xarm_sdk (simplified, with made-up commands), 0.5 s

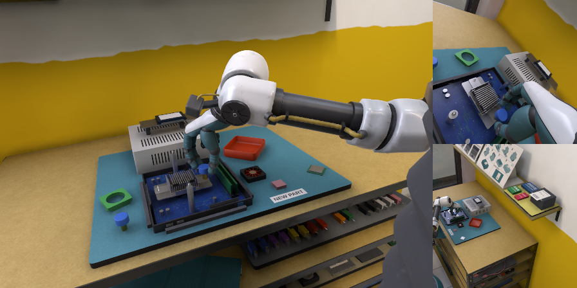R 417 -358 70, 1 1 -100, 89 -46 0, 29, tips 16 25 124, 24 69 125, 7 69 125, -10 40 65, -22 39 59. Base. Camera 233 118 356, 28 -86 -42, -96 -27 -7
arm.set_servo_cartesian([417.5, -357.7, 70.4, 180.0, -0.8, 62.5])
arm.set_gripper_position(259)
arm.move_thumb(15.5, 24.6, 124.4)
arm.move_index(23.7, 68.8, 125.2)
arm.move_middle(6.5, 68.9, 125.4)
arm.move_ring(-10.0, 40.3, 65.1)
arm.move_little(-21.8, 39.3, 58.7)
base.move(0.0, 0.0, 0.0)

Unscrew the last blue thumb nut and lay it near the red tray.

arm.set_servo_cartesian([417.7, -358.6, 68.8, 180.0, 0.0, 1.7])
arm.set_gripper_position(256)
arm.move_thumb(15.7, 23.9, 124.4)
arm.move_index(23.7, 69.0, 125.3)
arm.move_middle(6.5, 68.6, 125.0)
arm.move_little(-21.6, 39.4, 59.2)
base.move(-0.1, 0.0, 0.0)
